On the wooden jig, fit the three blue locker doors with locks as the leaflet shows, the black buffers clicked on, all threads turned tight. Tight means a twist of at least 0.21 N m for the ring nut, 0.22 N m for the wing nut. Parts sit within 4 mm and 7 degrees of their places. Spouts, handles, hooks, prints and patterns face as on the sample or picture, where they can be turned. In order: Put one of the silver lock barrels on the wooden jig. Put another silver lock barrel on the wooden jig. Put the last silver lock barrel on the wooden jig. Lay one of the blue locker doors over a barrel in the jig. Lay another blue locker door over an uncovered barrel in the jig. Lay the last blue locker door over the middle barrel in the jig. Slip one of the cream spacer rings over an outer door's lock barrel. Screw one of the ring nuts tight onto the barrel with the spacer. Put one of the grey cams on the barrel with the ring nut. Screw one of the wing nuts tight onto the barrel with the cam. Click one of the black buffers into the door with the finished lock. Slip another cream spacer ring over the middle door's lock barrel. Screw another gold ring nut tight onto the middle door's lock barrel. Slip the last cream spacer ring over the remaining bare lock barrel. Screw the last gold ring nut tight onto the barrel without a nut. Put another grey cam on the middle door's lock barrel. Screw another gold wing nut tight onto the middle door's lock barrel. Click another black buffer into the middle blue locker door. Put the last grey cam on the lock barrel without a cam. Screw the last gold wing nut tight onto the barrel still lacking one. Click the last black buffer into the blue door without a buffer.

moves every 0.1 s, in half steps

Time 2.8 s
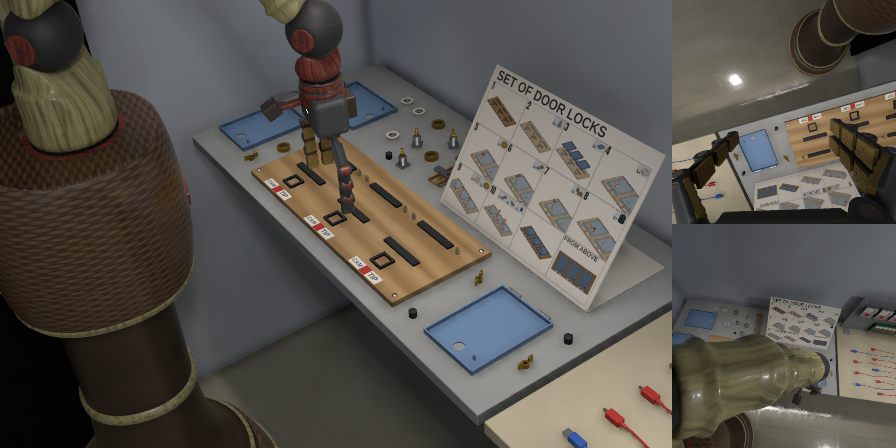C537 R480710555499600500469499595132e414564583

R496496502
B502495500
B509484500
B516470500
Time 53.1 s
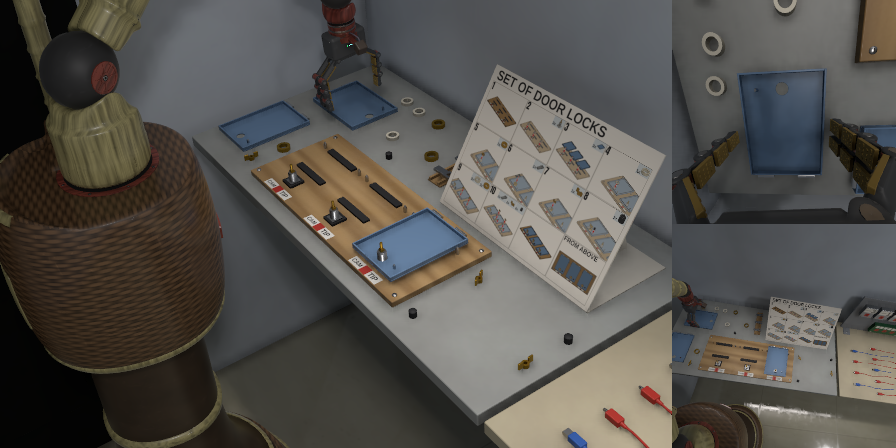C537 R483775741504600503415505447132e436633675

R500514498
R498520498500498500500
R498518498
R502508500
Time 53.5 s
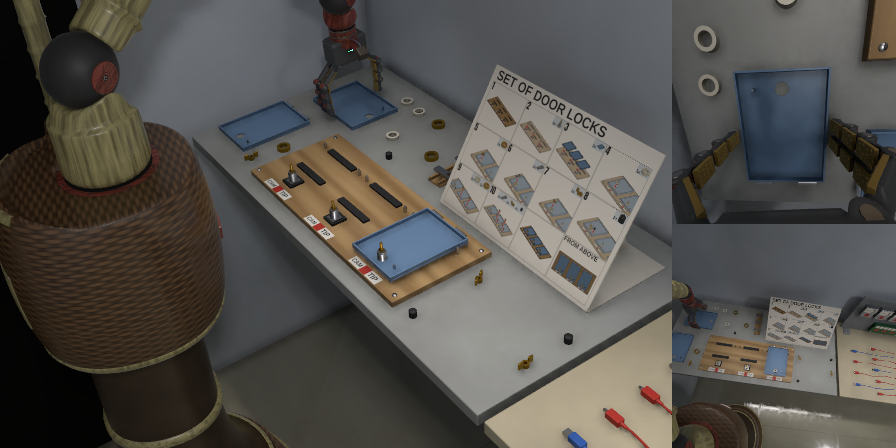C537 R483779741504600502416505446132e437637676

R504502500
R502498500
R500502498
R500504498
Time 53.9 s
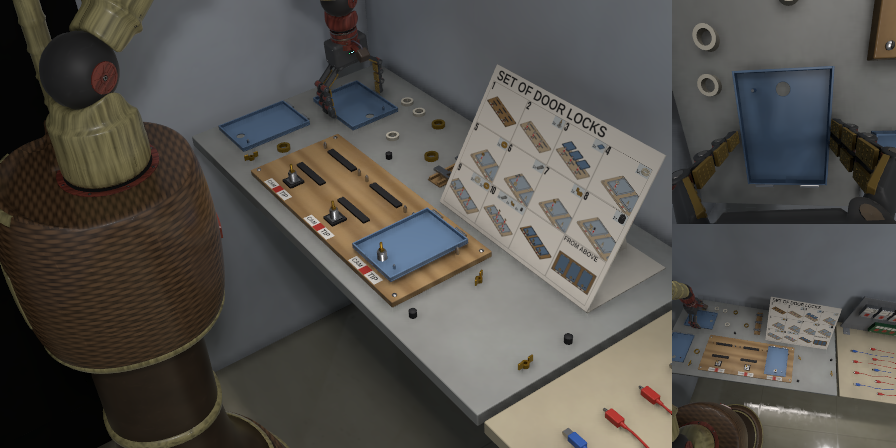C537 R484781741504600502416505446132e437638676

R500504498
R500500498496500504500
R498500496495500508500
R498498496496500506500
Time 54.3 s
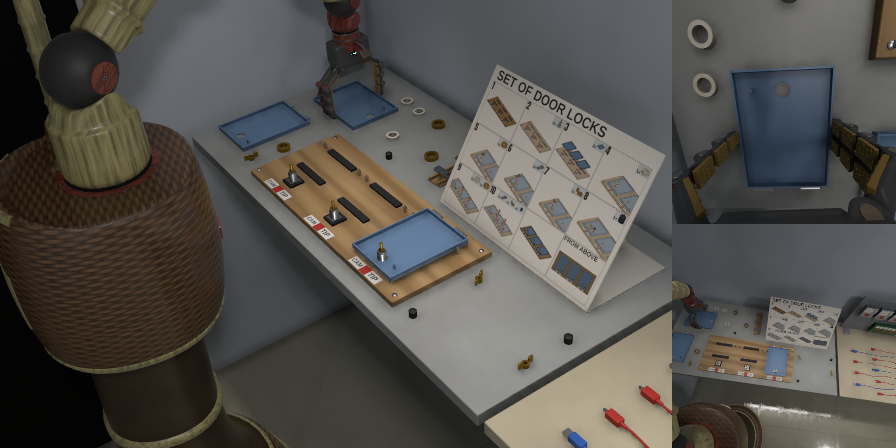C537 R484782741501600500416501446132e438641677

R498496496
hold
R498496496500500500480
hold
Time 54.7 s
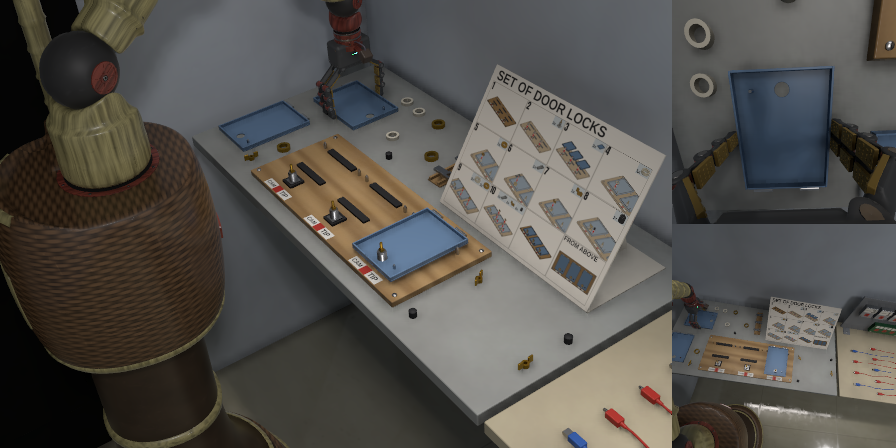C537 R484782741500600499416500446132e438641677

hold
hold
hold
hold
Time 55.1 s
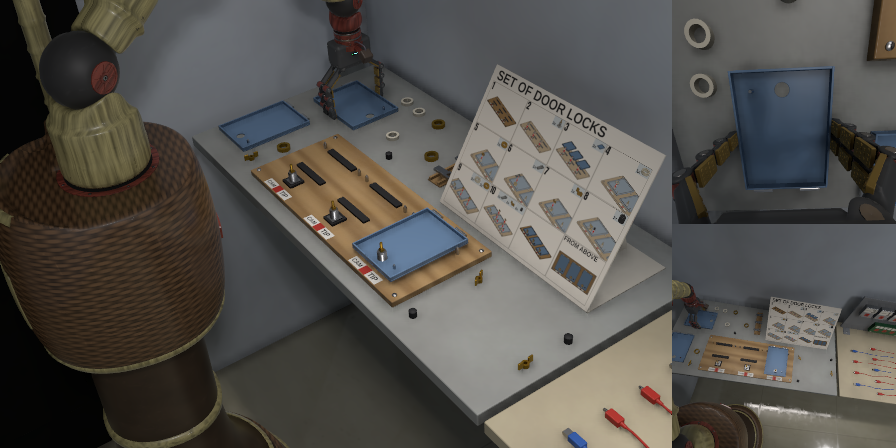C537 R484782741500600499416500446130e439641677

hold
hold
hold
hold
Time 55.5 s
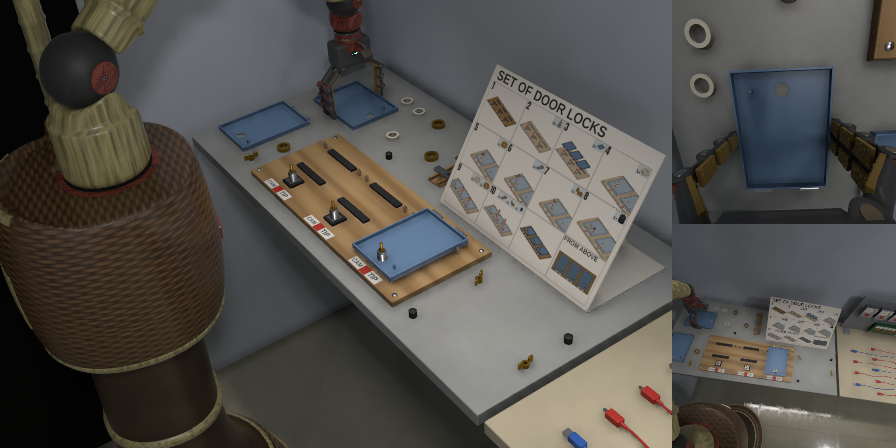C537 R484782741500600499416500446129e439641677

R498486498
R498470498
R498440494500502500500
R495418482500506500500
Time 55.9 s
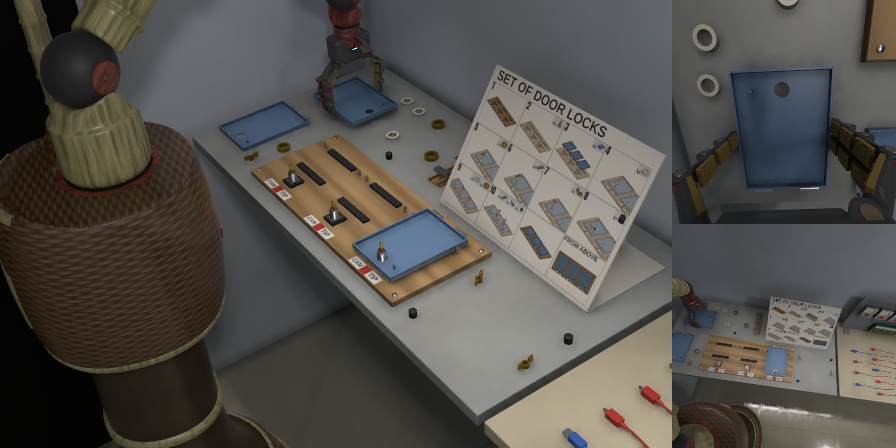C537 R484777741500600499415500447129e438637676

R489408461500518500500
R482416439500532502500
R476438418500552502500
R473464404498566502500
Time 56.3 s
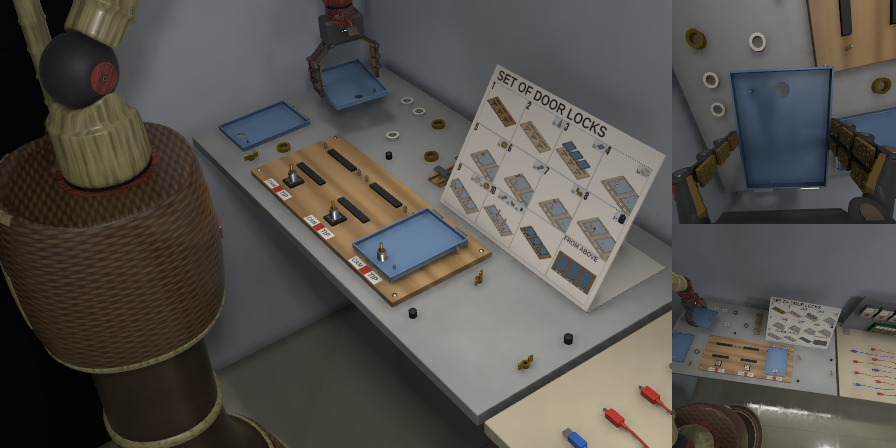C537 R481761729500600500405500468129e435618667

R471484398498570500500
R472492396498570500500
R470496394498572502500
R470496394500572502500
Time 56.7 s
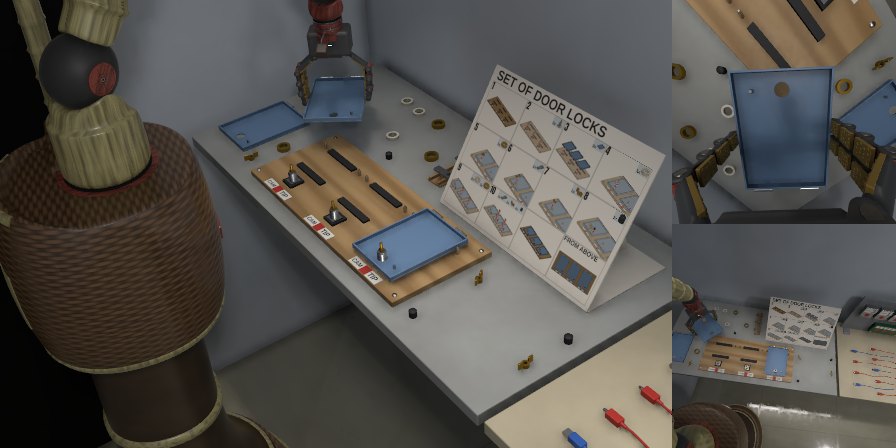C537 R475760708500600500402500520129e433607657

R470494394500572500500
R470496394498572500500
R468496396498570502500
R471500398498566502500
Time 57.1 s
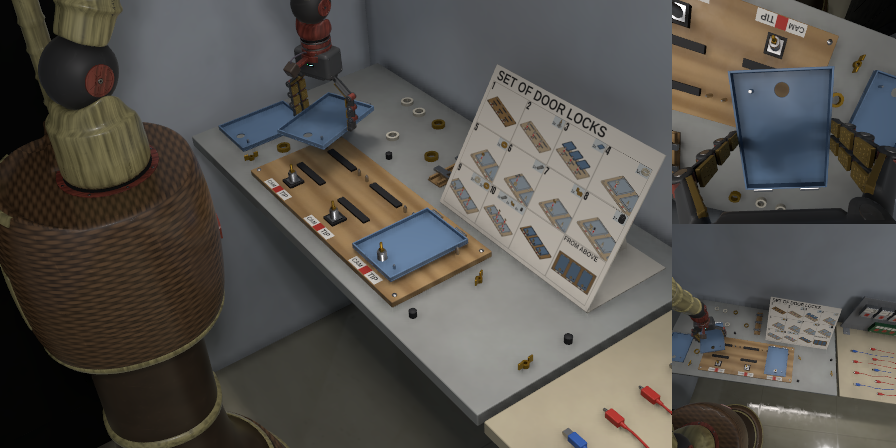C537 R469760686500600500425500567129e432599647

R473508406500550500500
R476516418498532500500
R484518445498516500500
R492516473
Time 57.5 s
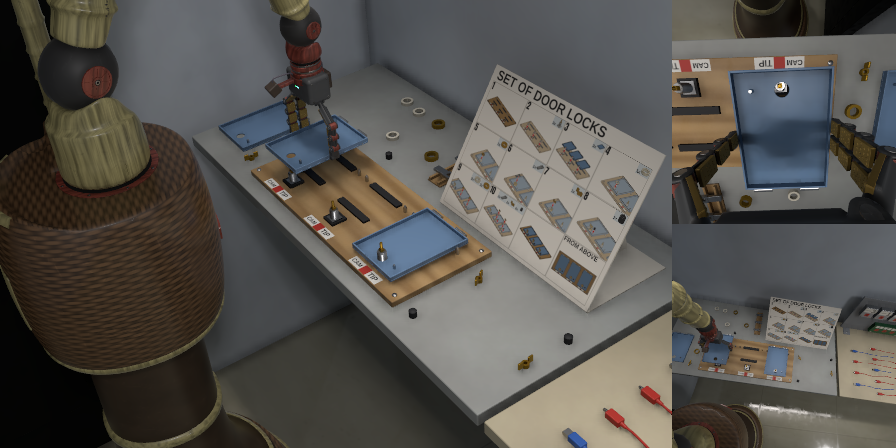C537 R464763670500600500446500584129e433598641

R497510490
R498502496500500500500
hold
hold
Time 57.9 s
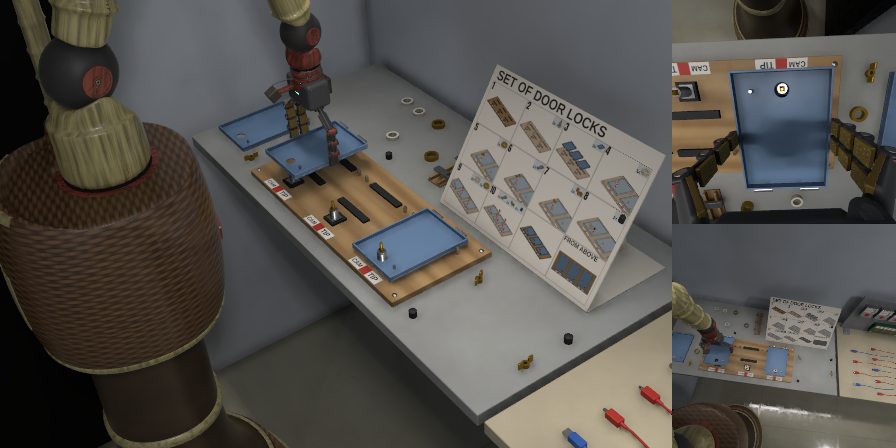C537 R464765669500600499446500584129e433599641

hold
hold
R500506498
R500516498
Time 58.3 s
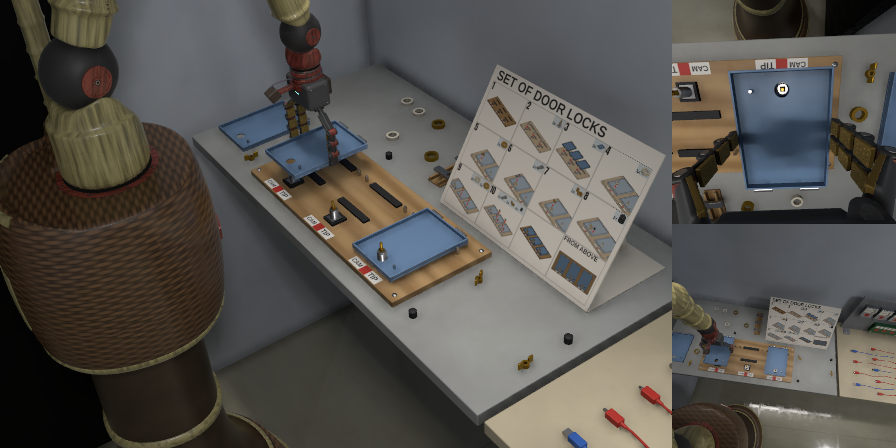C537 R464765669500600500446500584129e434599641

R498522498
R498520498
R498516498
R500512498
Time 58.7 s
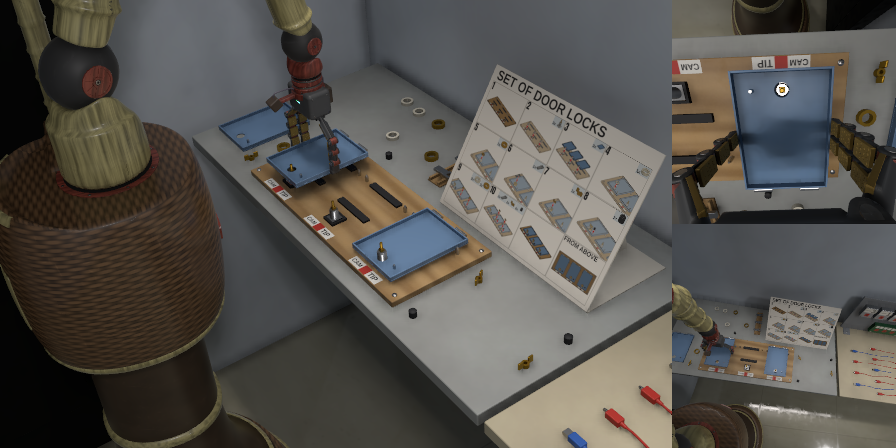C537 R464771669499600499446500584129e436603643

R500512498
R500514496
R500514498
R498512498
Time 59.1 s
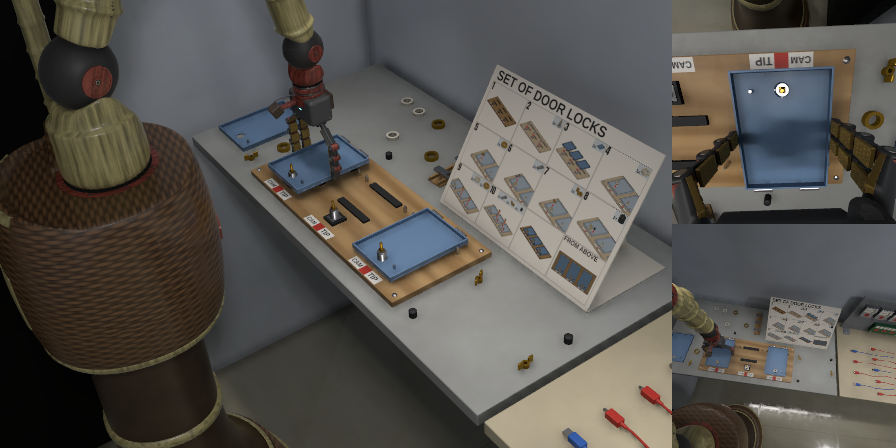C537 R464774669500600499446500584129e437606645

R498510498
R498506496
Re513506515
R500498498
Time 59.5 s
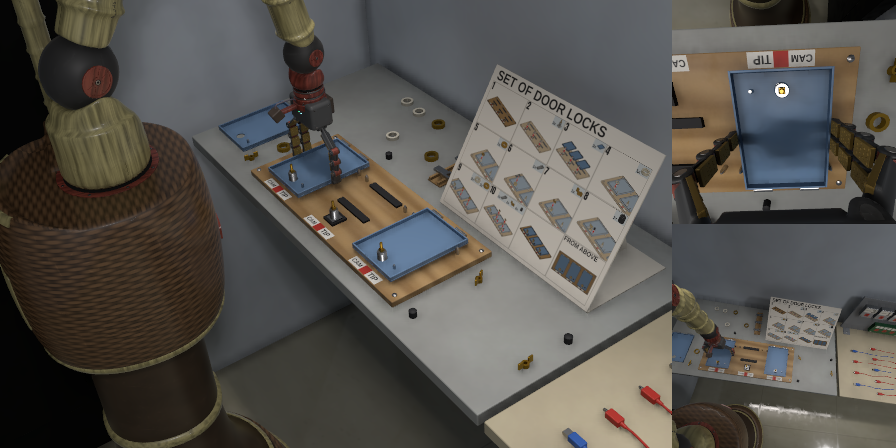C537 R464776669500600499446500584129e439608646

R500498498
hold
R498498498500500498510
hold
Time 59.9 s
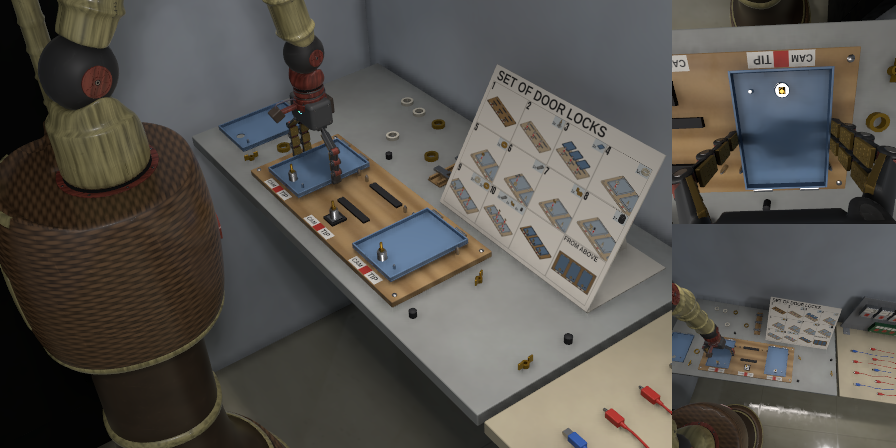C537 R464776669500600499446501584129e439608646

hold
hold
hold
hold
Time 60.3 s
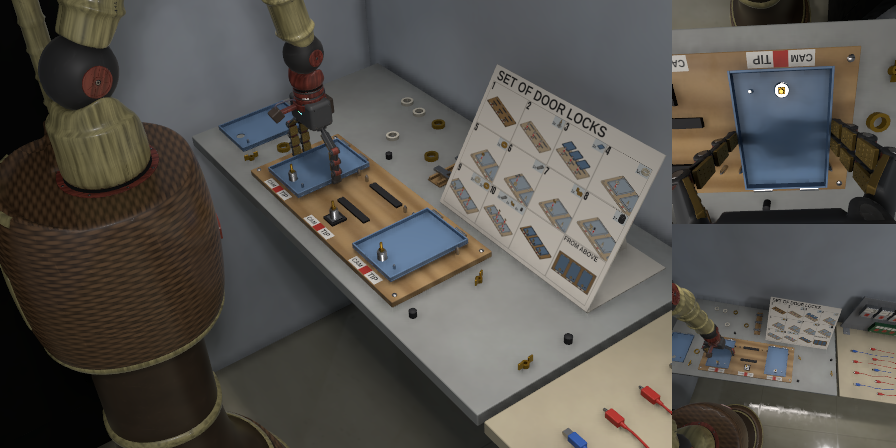C537 R464777669500600499447501584132e439608646

hold
hold
R500486496502502500500
R498470498
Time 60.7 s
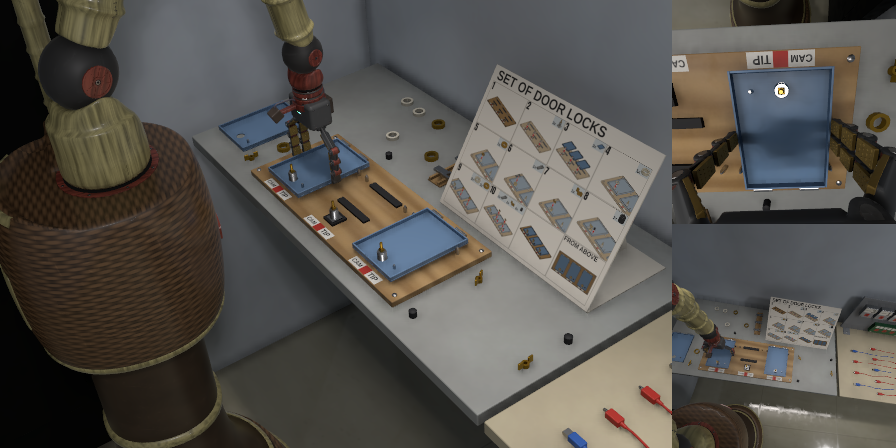C537 R464776669500600499447501585132e438607646

R496444502
R491424511
R478420534
R464430557498500500500
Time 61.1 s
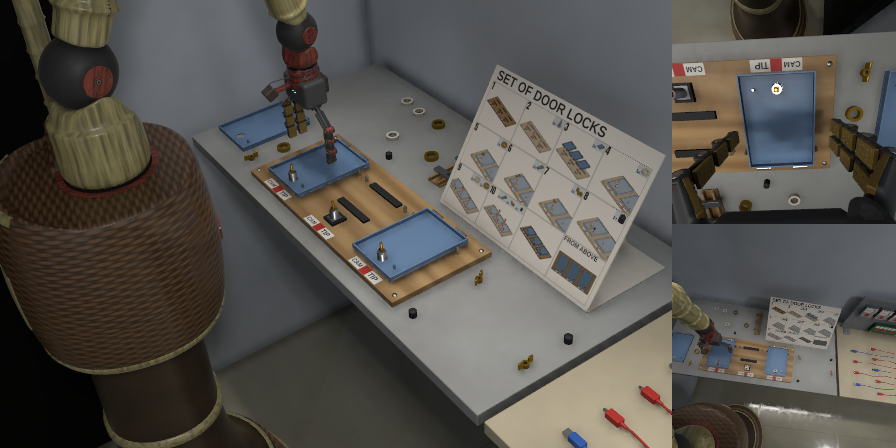C537 R462763672501600500447500585132e431597643

R451452576
R448472586496498500500
R444490588
R444494590498500500500
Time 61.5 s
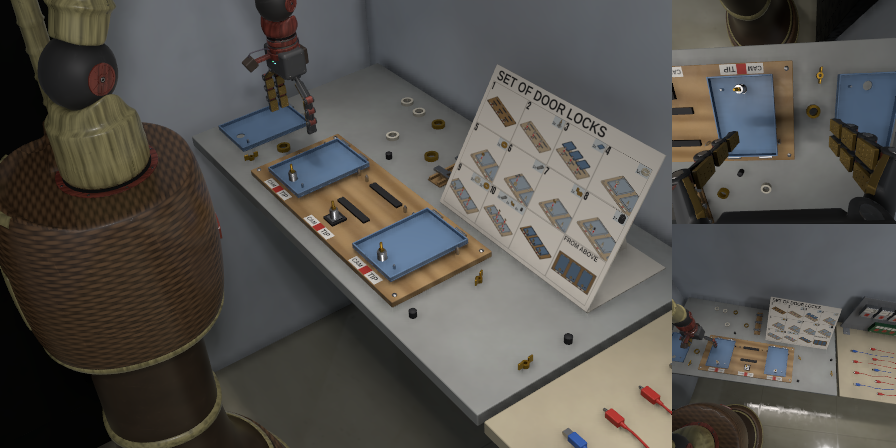C537 R451756689501600497447503584132e421595650

R444496588
R444498588500500500500
R444500588500500500500
R444506590500500500500
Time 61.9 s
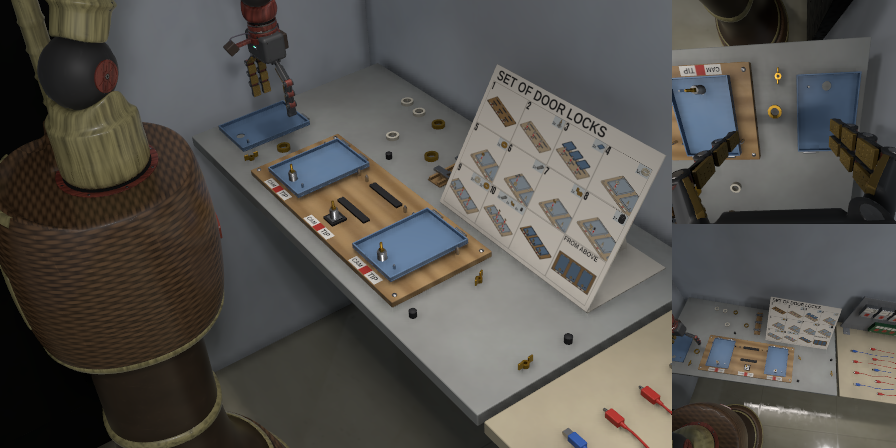C537 R440757709502600495447505585132e413598661

R448526584500500500500
R455548571500498500500
R468564550
R480570530502500500500
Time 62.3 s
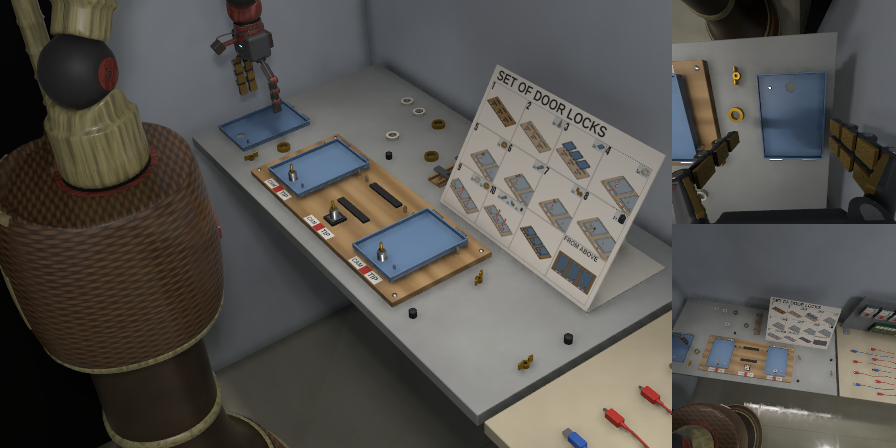C537 R431766724503600494446507584132e408609673

R491556509
R496536500
R500514498
hold
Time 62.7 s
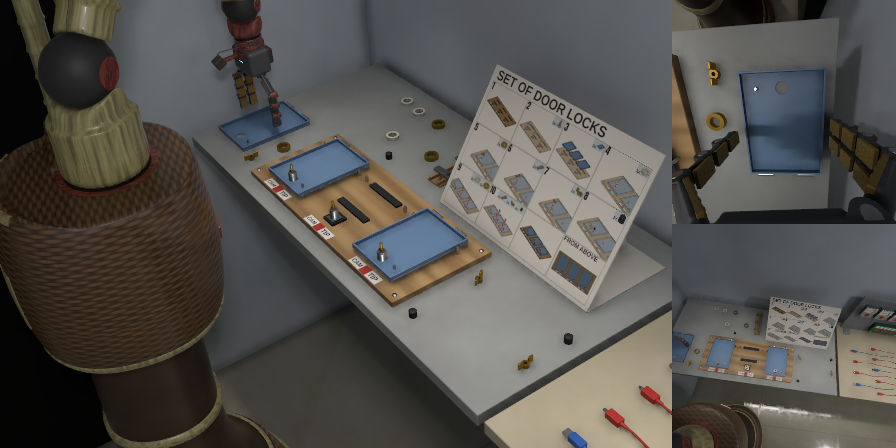C537 R430775726503600494447506584132e409616677

hold
hold
R498506498
R498514496
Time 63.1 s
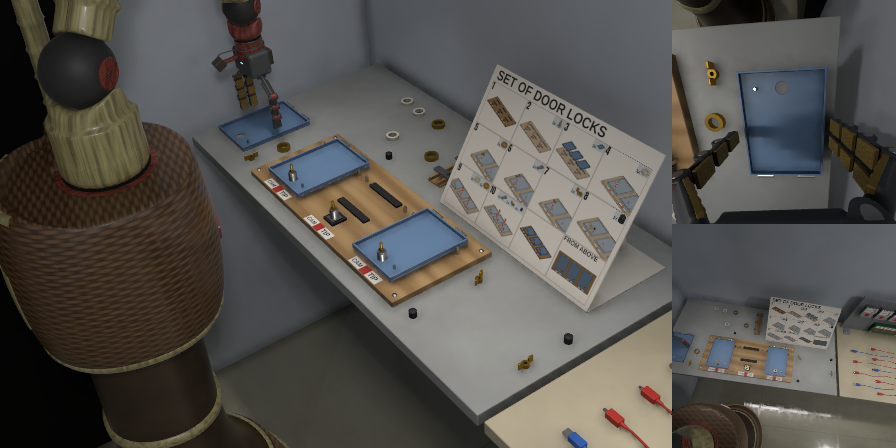C537 R430776726503600495447506584132e409617677

R498518496
R500514498
R500508496
R501504492
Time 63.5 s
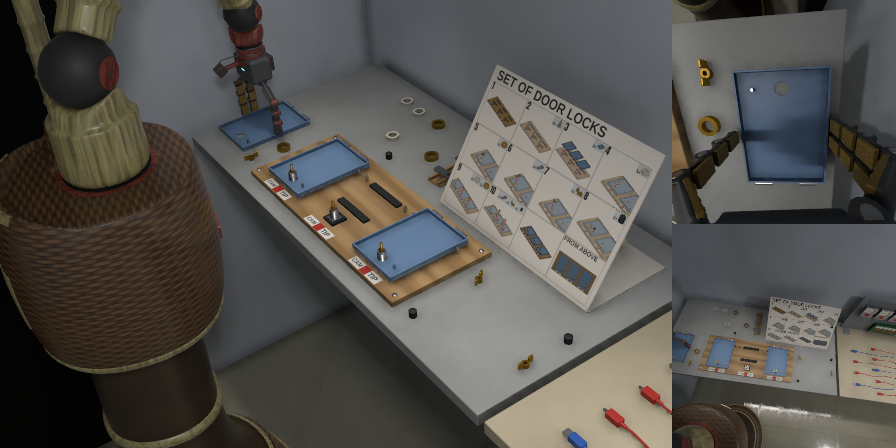C537 R430780726503600495447506584132e409620678

R501502492
R500502494
R500504496
R500504496
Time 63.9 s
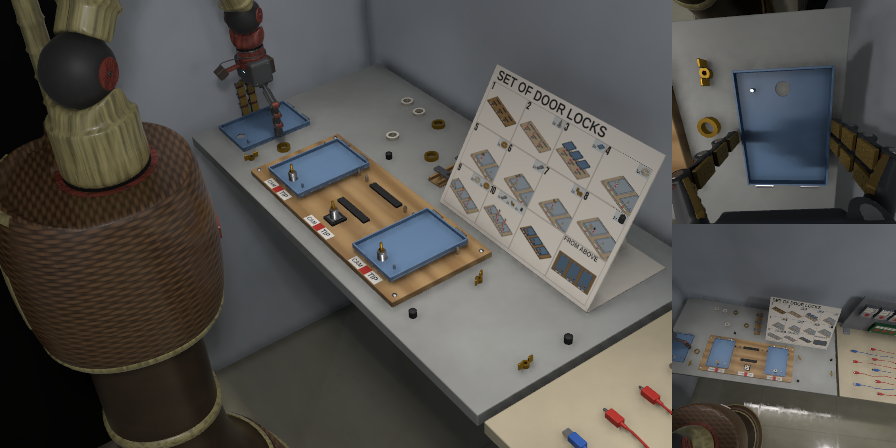C537 R430781725503600495447506584132e410620678

R498504498506500504500
R498502498510500505500
R500498498
R500496498502500502500
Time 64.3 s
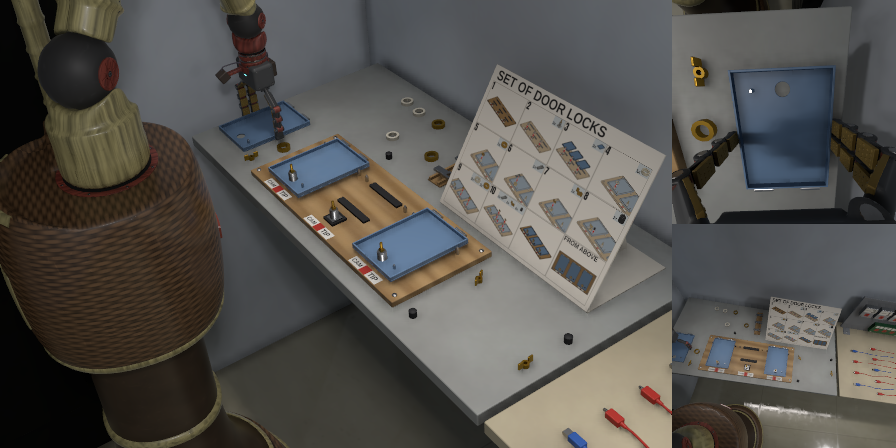C537 R430782725500600499447501585132e411620677

hold
R498496500500500500480
hold
hold
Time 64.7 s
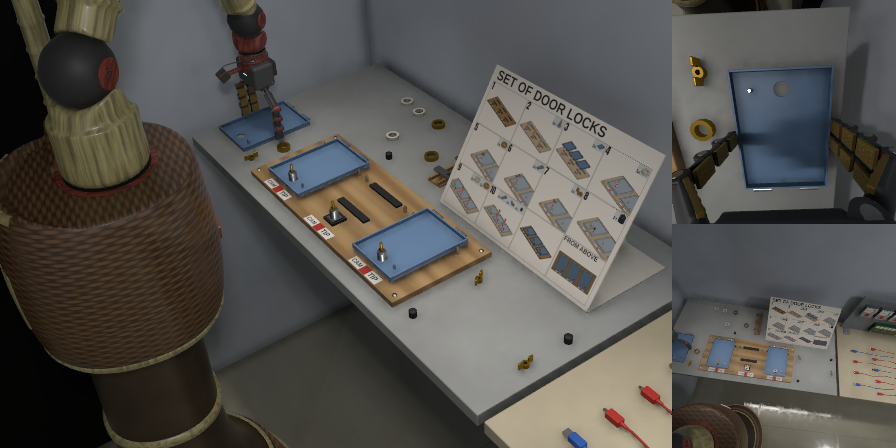C537 R430782725500600499447501585132e411620677

R500496496
hold
hold
hold
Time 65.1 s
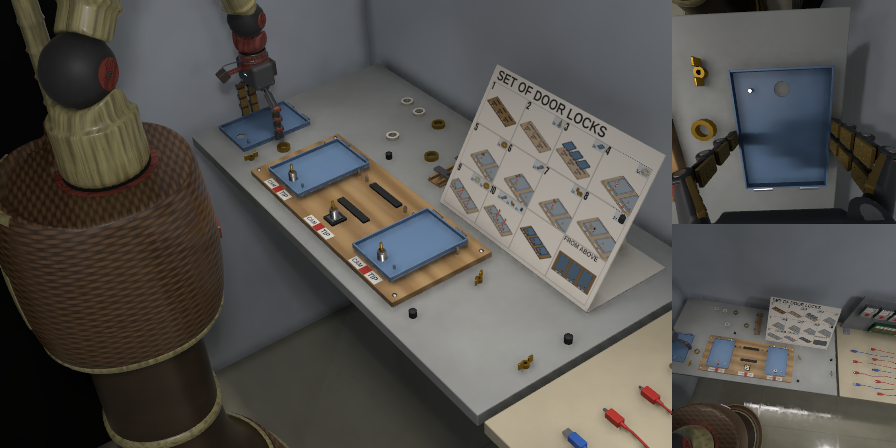C537 R430782725500600499447501585130e411620677

hold
hold
hold
hold
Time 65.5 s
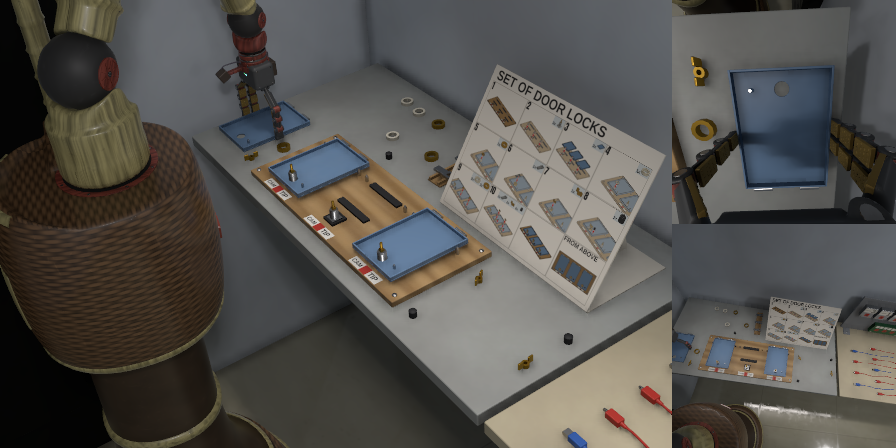C537 R430782725500600499447501585129e411620677

hold
R498484498
R500466496
R503434492
R511410479
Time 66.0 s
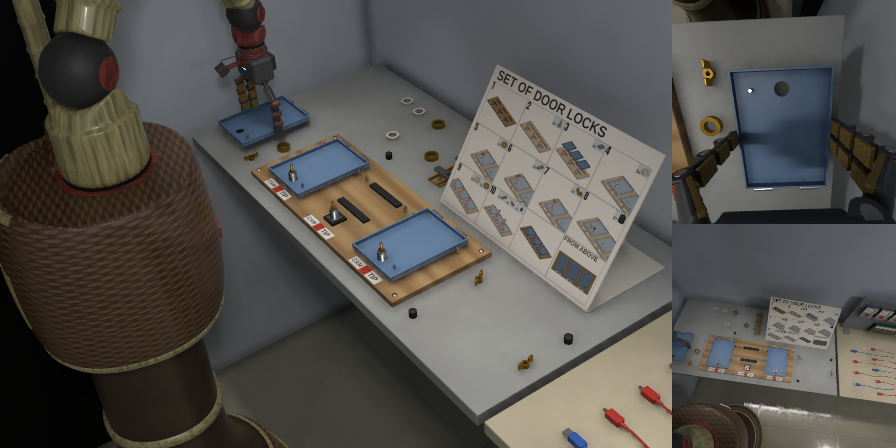C537 R430776725500600499447501585129e411615675

R525406458
R539420433
R550450414
R557474406
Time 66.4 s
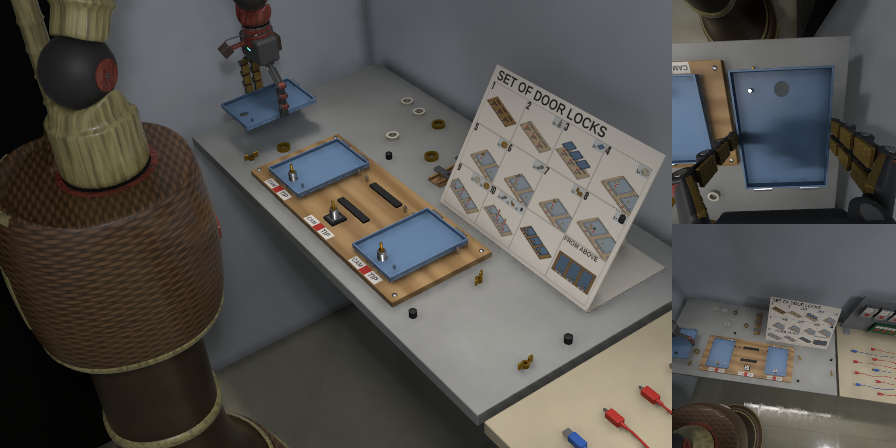C537 R438760713500600500447500585129e413601662

R559490400
R561494399
R559496398
R559496398
